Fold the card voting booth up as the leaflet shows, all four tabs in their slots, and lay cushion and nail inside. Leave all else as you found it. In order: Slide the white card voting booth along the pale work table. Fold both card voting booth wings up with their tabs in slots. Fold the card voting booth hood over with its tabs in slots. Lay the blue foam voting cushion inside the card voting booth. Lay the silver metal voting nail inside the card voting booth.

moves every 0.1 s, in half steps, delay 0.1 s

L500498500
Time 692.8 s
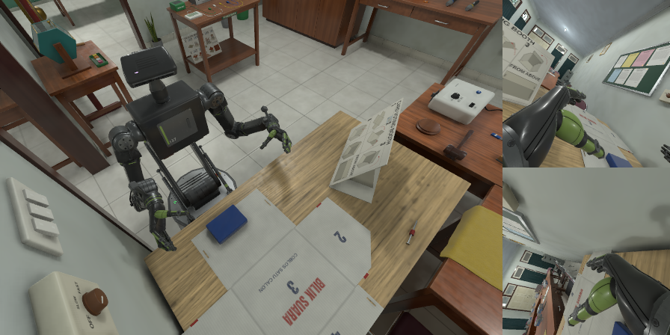C555 R431686318594496465467525409096t515488623i521606624m504606625r487607622l472604602e358746381 L517697417458504409418540540096t515512623i521394624m504394625r487393622l472396602e464749499

R500496500 L500496500
R500486500e500488500 L500488500e500488500
R500474500e499476502 L500476500e498476499
R498464499e497464501 L498464499e498464499
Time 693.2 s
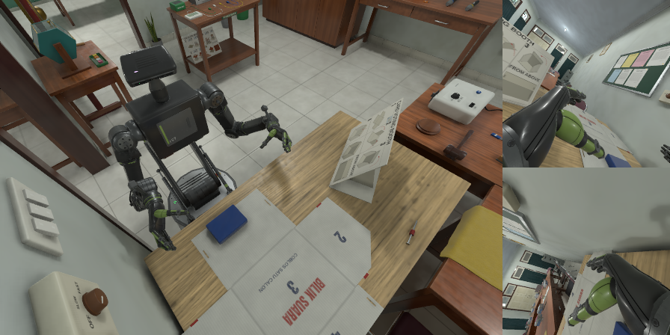C555 R431683319594496465467525409096t515488623i521606624m504606625r487607622l472604602e359743381 L517694417458504409418540540096t515512623i521394624m504394625r487393622l472396602e464747499

R498458499e501460498 L498456499e502460501
R500448500e507456492 L500446500e508456502
R501450498e507456492 L501448498e508458501
R501458498e500460500 L501458498e500460500
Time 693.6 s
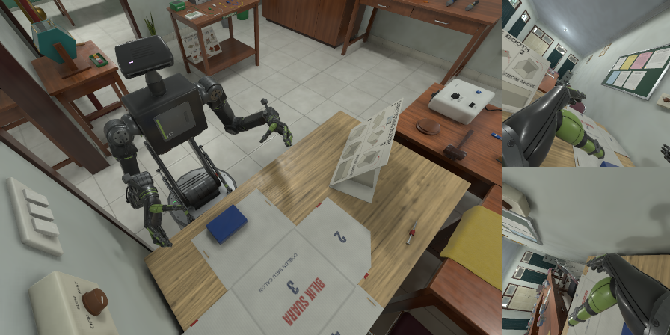C555 R431672318594496465467525409096t515488623i521606624m504606625r487607622l472604602e360734380 L517682417458504409418540540096t515512623i521394624m504394625r487393622l472396602e465737500

R498458499e500460500 L498458499e498460499
R498460499e499460502 L497460501e498460499
R500460500e499460502 L500458500e500460500
R500458500e500460500 L500458500e500458500
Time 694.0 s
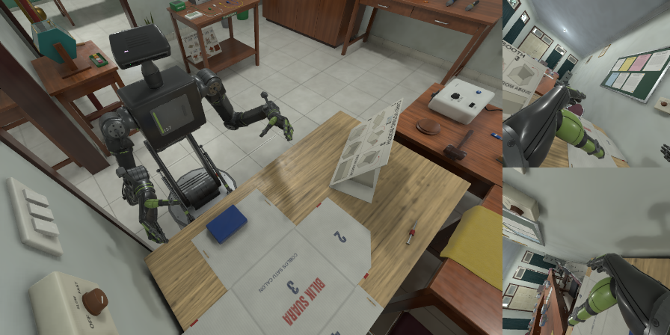C555 R431664318594496465467525409096t515488623i521606624m504606625r487607622l472604602e359725380 L517675417458504409418540540096t515512623i521394624m504394625r487393622l472396602e465729500

R498456499e501458498 L498456499e500458500
R498460499e497460501 L498460499e498460499
R497460501e497460501 L498460499e498460499
R499460502e499460502 L500460500e498460499
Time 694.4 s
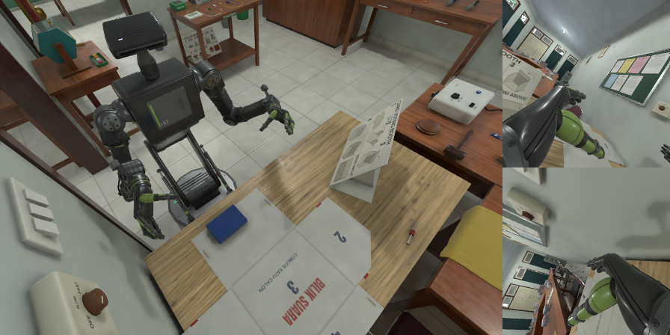C555 R431654318594496465467525409096t515488623i521606624m504606625r487607622l472604602e359716380 L517665417458504409418540540096t515512623i521394624m504394625r487393622l472396602e465720500

R500458500e500460500 L499458502e500458500
R500458500e500460500 L499458502e500460500
R498458499e500460500 L498458499e500460500
R497460501e499460502 L498458499e500460500
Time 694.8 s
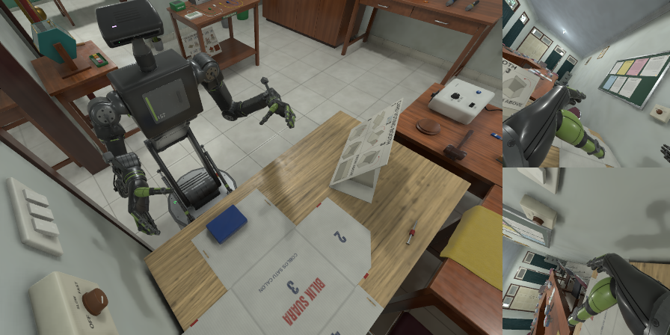C555 R431646318594496465467525409096t515488623i521606624m504606625r487607622l472604602e359707380 L517657417458504409418540540096t515512623i521394624m504394625r487393622l472396602e465711500

R497464501e496462505 L498462499e496460499
R498470499e493464510 L497470501e490462499
R498482499e495476509 L497482501e492474499
Re499492504
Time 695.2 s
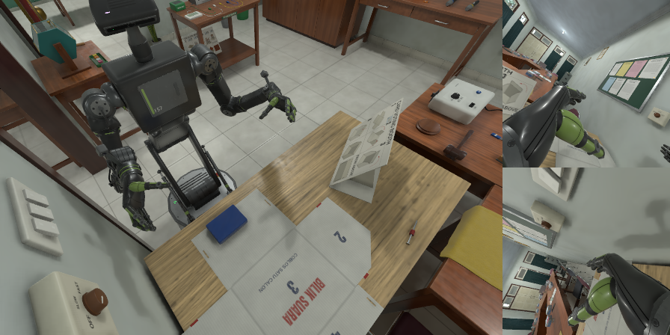C555 R431640318594496465467525409096t515488623i521606624m504606625r487607622l472604602e358699381 L517651417458504409418540540096t515512623i521394624m504394625r487393622l472396602e463703499

hold
hold
R499494502
hold
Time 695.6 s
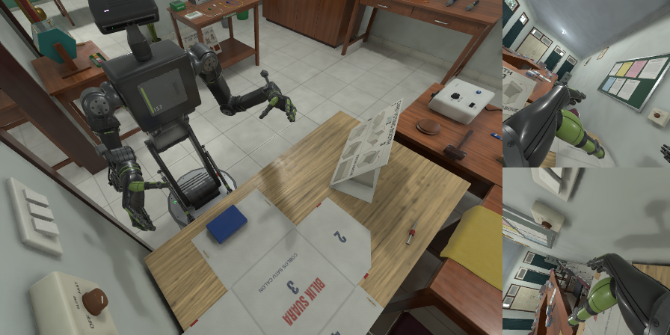C555 R431640318594496465467525409096t515488623i521606624m504606625r487607622l472604602e358700381 L517651417458504409418540540096t515512623i521394624m504394625r487393622l472396602e464703500

R500502500501500503500t500501500i500499500r500498500l500498501 L499502497504498501500t500498500i500501500m500501500r500503500l500502501
R504522495506500508500t500509502i500495501m500497500 L499518485511492506500t500491503i500505502m500503501
R509540492512500516500t500504501m500495500r500495500l500497502 L498532472519486512500t500496501m500505500r500505500l500503502
R511548491515500519500t500502501m500495500 L498540466525484514500t500491502i500506502m500502500
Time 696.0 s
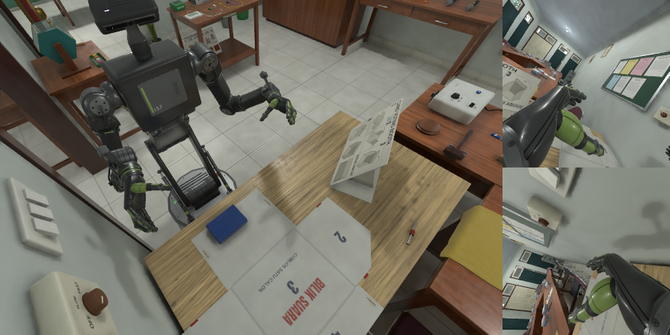C555 R432646317594504465465527410094t515494624i521601625m504604625r488604622l472602603e359699381 L517655414462510408414532539093t515506625i521398625m504397626r487397622l472398603e463703501

R512550487514500521500t500510501i500494501m500498500r500494500l500496502e496492486 L499544464525482514500t500499500i500501500
R512552487514498521500t500501500i500498500m500499500r500499500l500499500 L498546461525480514500t500498500i500502500m500501500r500504500l500503502
R511552487514498521500t500503500i500495500m500495500r500495500l500498501 L498546461527480515500t500487502i500505501m500505500r500504500l500503502
R511552487514500521500t500500499r500496500l500501500 L500544462529480515500t500497500i500498499r500505500l500504502e500506468
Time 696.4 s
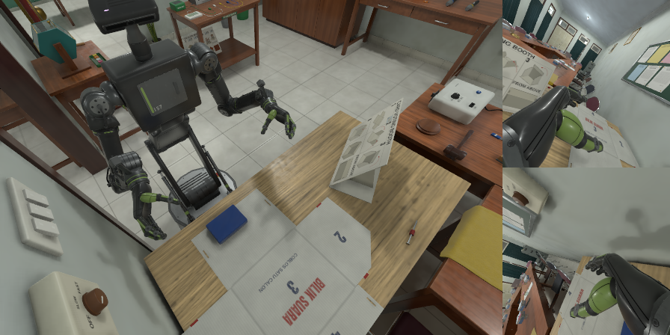C555 R435658315592522467461531413087t515497625i521597626m504600625r488599622l472599605e358698379 L518666405474524407406515530084t515501625i521406627m504399625r488401622l472402605e460704497

R514550490516500522500t500503500i500496500m500495500r500495500l501494503 L501544463527482515500t500499499i500502498m500505500r500505500l500504502e507504471
R514550490516500522500t500503500i500496500m500495500r500495500 L501544465527482515500m500505500r500505500e515502473
R514550490514500521500t500504500i500496500m500495500r500495500l500496502 L501544465527480515500t500500499i500503498m500505500r500505500l501504502e518500470
R514552490514500521500i500496500m500495500r500495500l500496502 L501544463527480515500t500497500i500499499m500505500r500505500l501504502e520500464
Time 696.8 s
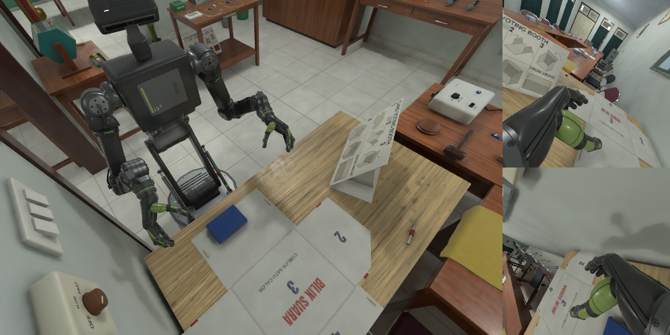C555 R438671312587541471456534417077t515501625i521592625m504593625r488592622l473594607e361697376 L519677397483540410402498518077t515500625i521409626m504406625r488407621l472406607e463705491

R514552488514500521500t500503500i500495500m500495500r500495500l500496502 L500546462527482515500t500496500i500503500m500505500r500505500l500504501e521498461
R514550488514498521500t500503500i500495500m500495500r500495500 L500544462527482515500t500496500i500504500m500505500r500505500l500504501e526496458
R512550487514498521500t500504500i500495500m500495500r500495500l500495501 L501544463527480515500t500496500i500509500m500505500r500505500l500504500e529492455
R514552490514500521500i500495500m500495500r500495500l500496500 L501544463527480515500t500496500i500504500m500505500r500505500e532490453
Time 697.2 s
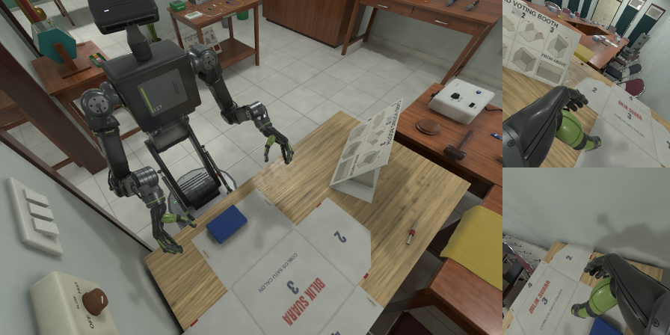C555 R442685309578559478450536421065t515505625i521585625m504586625r488585622l473586610e364695373 L519689387490557419402483499065t515494625i521415626m504413625r488414621l474416610e468704481

R514552490515500519500t500509500i500495500m500495500r500495500l500498500 L501544463527482515500t500491500i500504500m500505500r500505500l499499499e534486452
R514552488516500522500t500503500i500495500m500495500r500495500l499501499 L502544461527482515500t500496500i500504500m500505500r500505500e537482449
R514550488514500521500t500509500i500495500m500495500r500495500l499496498 L502544461527482515500t500491500m500505500r500505500l499504498e542478448
R514552488514500521500t500503500i500495500m500495500r500495500 L501544463527482515500t500496500i500505500m500505500r500505500e544474449
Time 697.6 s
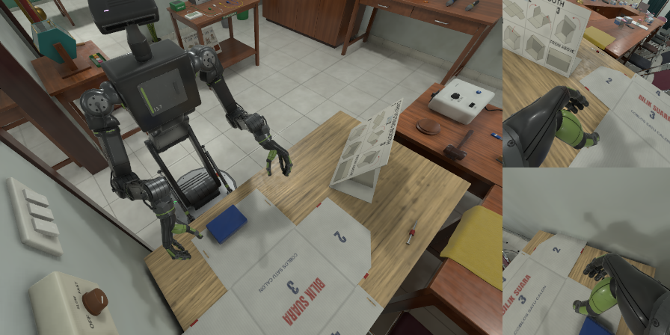C555 R445698306567573486445536425052t515513625i521579625m504580625r488579622l473580611e370692370 L520701378493572431406473481052t515486625i521419626m504419626r488421621l473420611e476700470

R514552488514500521500t500509500i500495500m500495500r500495500 L501544463527482515500i500505500m500505500r500505500l499492498e535472442
R516550488514500521500t500504500i500496500m500495500r500496500l500499499 L502544461524482516500t500496500i500505500m500505500r500505500e532468439
R514552488514500521500t500504500i500495500m500495500r500495500l500495500 L502544461524480516500i500506500m500505500r500505500e535462438
R514552488514498521500t500504500i500495500m500495500r500495500 L504544461527480515500t500496500i500506500m500505500r500504500e535454436
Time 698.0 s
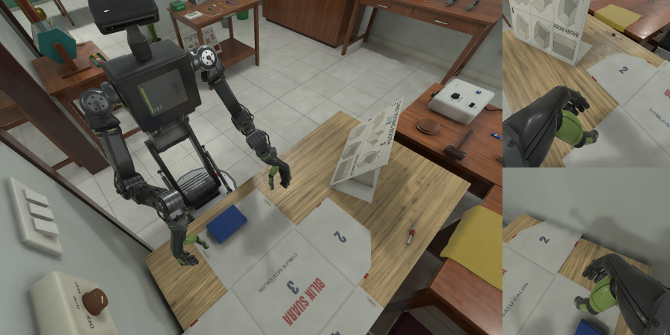C555 R448710303554584495439535429040t515518625i521573626m504574625r488573622l473576609e377688367 L521712370493583445413467462041t515482625i521426626m504425626r488427622l472409609e484693458

R516552488515498519500t500505500i500495500m500495500r500495500l500495500e531468476 L503544463527482515500t500496500i500506500m500505500r500505500e526452433
R518552489513500519500t500505500i500496500m500495500r500496500l500495500e527462469 L505546464525484514500t500495500i500506500m500505500r500504500e508456429
R512554487511500518500t500505500i500497500m500496500r500497500e529466474 L505546466519486512500m500505500r500503500e495462431
R511550487507500511500t500510498i500495499m500498499l500498500 L506546475512490508500t500496500
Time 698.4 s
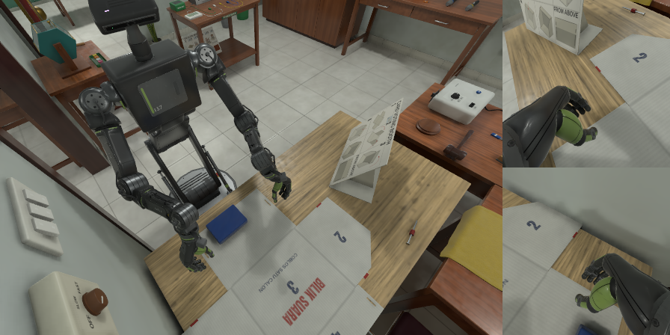C555 R450722301543590503435533432030t515523625i521568626m504569625r488569622l473570609e383682361 L522722363490590457421467448031t515478625i521432626m504431626r488431621l472409609e486684443

R512546489503500505500t500502500i500499500m500499500 L507544483507496504500t500496499i500503499
R509542490 L509542490t500499500i501500500l500501500
R509532492t500498500 L507534492t499498500i500499500l500520501
R503516497 L503516497
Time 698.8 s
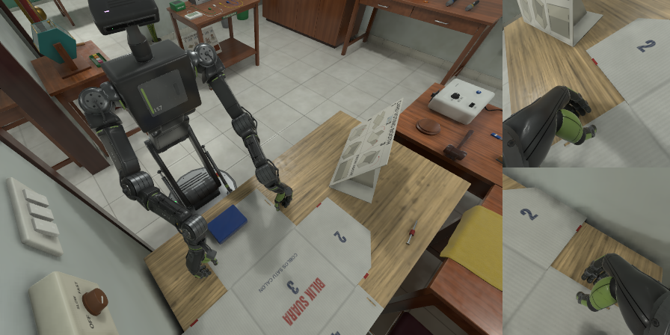C555 R453731298541591504434533432026t515526625i521567625m504568625r488568622l473570609e388679362 L524731359489591460423467445027t515475624i521433625m504432626r488432621l472415610e484681438

hold
R499496502 Ll501504499
hold
hold
hold
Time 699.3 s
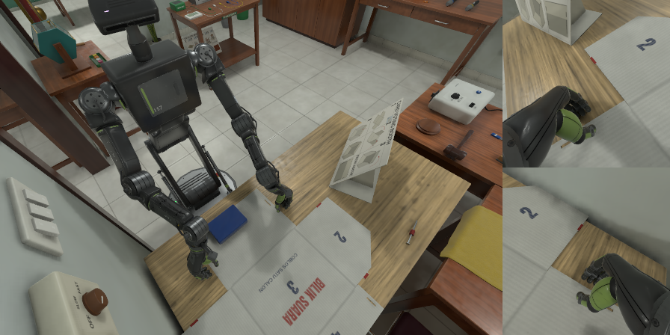C555 R453732298541591504434533432026t515527624i521567625m504568625r488568622l473570609e389679362 L524732359489591460423467446026t515474625i521432625m504432625r488432621l473430609e484681438

hold
R499494504 L499496502
hold
L499496504
L499496504
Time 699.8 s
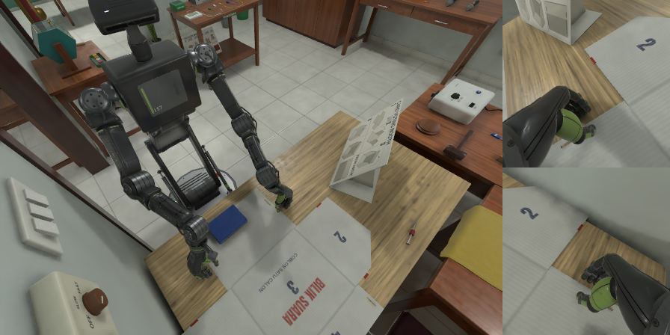C555 R453731298541591504434533432026t515527624i521567625m504568625r488568622l473570609e389679362 L524732359489591460423467446026t515474625i521432625m504432625r488432621l473430609e484681438

hold
hold
R497500503 L496500499
R492504504 L492504498
R492508504 L490508497
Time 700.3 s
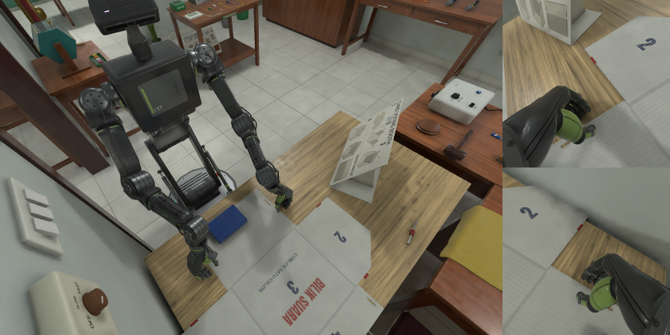C555 R452732299541591504434533432026t515527624i521567625m504568625r488568622l473570609e388680362 L523732359489591460423467446026t515474625i521432625m504432625r488432621l473430609e484681437

R492508504 L492508499
R497506503 L496508501
R499506502 L497512501
R499508502 L496514501
